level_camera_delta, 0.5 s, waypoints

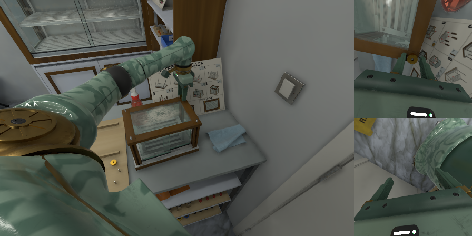R 158 876 -284, 1 100 1, -91 1 42, 110. L 24 446 597, -1 100 -1, -35 1 94, 36. Base. Camera 1517, 0 71 71, 100 0 0

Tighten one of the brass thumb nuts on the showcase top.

R500500500 L501500500501373501500 B500500500
